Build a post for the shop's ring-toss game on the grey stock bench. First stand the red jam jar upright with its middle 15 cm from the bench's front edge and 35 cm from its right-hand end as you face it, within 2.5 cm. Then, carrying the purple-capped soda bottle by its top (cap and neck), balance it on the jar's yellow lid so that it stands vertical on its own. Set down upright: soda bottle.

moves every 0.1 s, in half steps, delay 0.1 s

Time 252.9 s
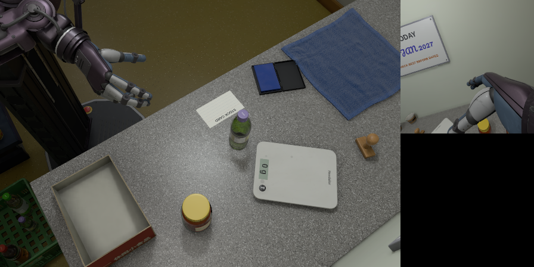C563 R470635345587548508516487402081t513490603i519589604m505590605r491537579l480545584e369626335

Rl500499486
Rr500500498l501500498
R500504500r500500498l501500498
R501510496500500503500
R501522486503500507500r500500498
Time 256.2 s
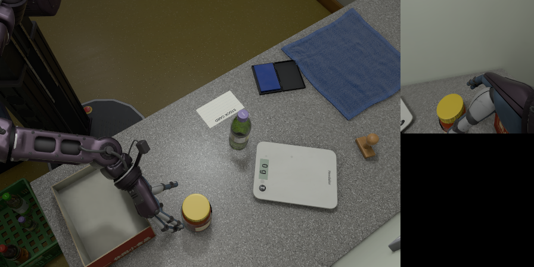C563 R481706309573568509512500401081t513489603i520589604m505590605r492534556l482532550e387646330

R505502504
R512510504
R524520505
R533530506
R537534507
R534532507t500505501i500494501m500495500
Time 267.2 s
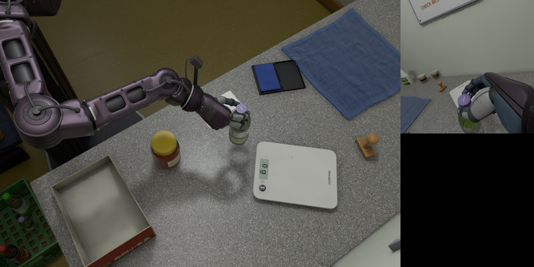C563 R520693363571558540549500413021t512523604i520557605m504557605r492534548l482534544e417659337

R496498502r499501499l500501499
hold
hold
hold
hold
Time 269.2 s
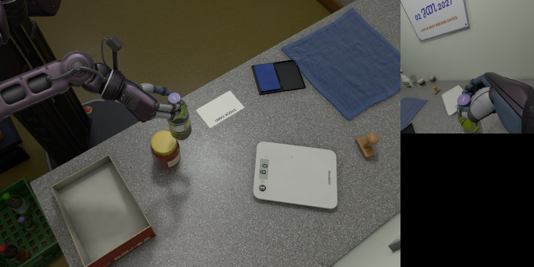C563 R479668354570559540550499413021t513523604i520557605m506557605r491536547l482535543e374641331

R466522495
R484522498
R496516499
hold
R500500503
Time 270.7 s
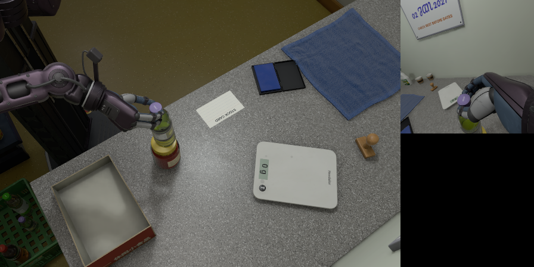C563 R471673352570559540550500413021t513523604i520557605m506557605r491536547l482535543e365639333

hold
Rt501509498i499496499m499494498
Rt501500500i500499500m500499500
Rt500498500i500502500m500502500
R500500503t500497500i500505500m501505500
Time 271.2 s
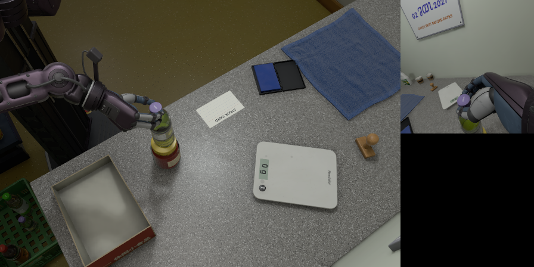C563 R471673352570559540550500413024t513521604i520557605m506557605r491536547l482535543e365639333

Rt500490500i500511500m500511500r500500501l500500501
R500500503t500490500i500510500r500498505l501497503
Rt500492500i500506500m499506500r500499504l500499503
Rt500497500r500498504l501498505
Rr500500504
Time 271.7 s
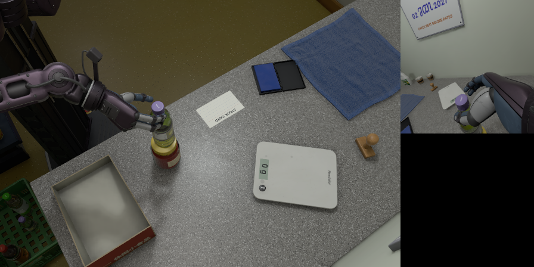C563 R471673352570559540550500413044t513511604i520568605m506568605r492534551l482534545e365639333

Rl500499503
R499496502t500489500i500511500m500511500
R492492497t500479499i500520500m500522500r500500502l500500501
R481482492m500520500l501500501
R467470484
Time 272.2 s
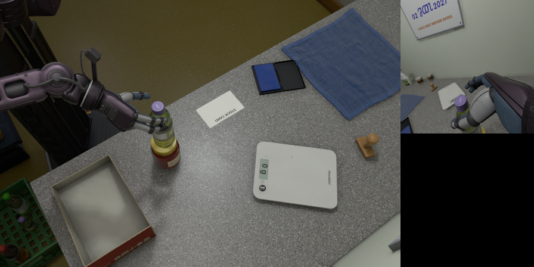C563 R470672351570559540550500413073t513497605i520583606m505582606r492534555l482533549e364639334

R451458475t500496499i500503499
R439448468
R436446466
R443452469
R458464477
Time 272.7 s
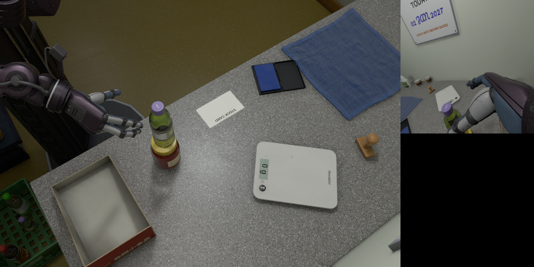C563 R456661344570559540550500413081t513490603i520587605m505590605r492534555l482533550e349629342

R473476486
R486486492
hold
hold
hold
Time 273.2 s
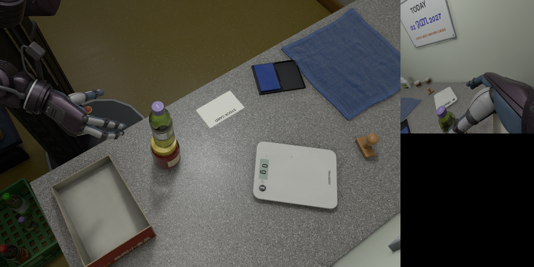C563 R451657341570559540550499413081t513490603i520587605m505590605r492534555l482533550e343618350

hold
hold
hold
hold
R503500502
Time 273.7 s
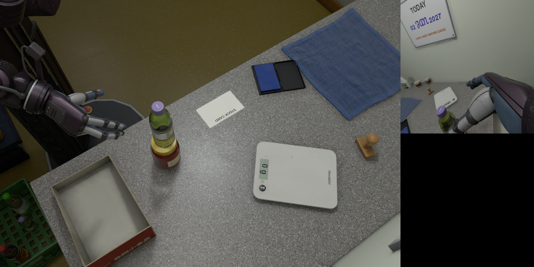C563 R451657341570559540550500413081t513490603i520587605m505590605r492534555l482533550e343618350

hold
hold
hold
hold
hold
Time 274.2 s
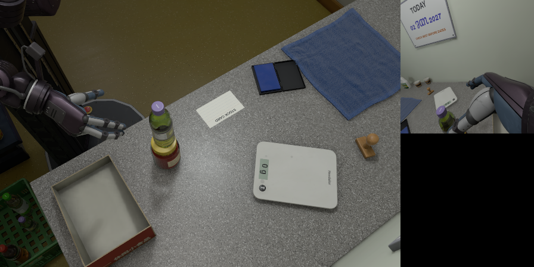C563 R451657341570559540550500413081t513490603i520587605m505590605r492534555l482533550e343618350

done
